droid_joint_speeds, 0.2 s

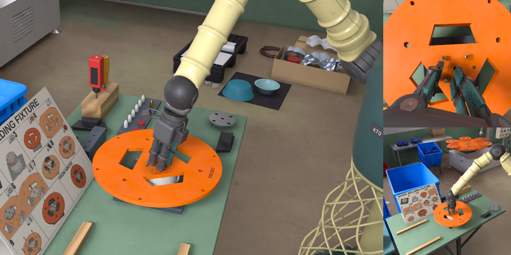R joints 137 9 14 100 -43 -41 97, 790 -214 117, 11 -18 -98, -87 -50 -1, 26. Torso joints 578. Base. Camera 1308 813 911, -44 -74 -51, -88 46 9

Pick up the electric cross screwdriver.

[0.13, 0.19, -0.01, -0.04, 0.05, -0.19, -0.27, 0.41, 0.000, 0.000, 0.000, 0.00]
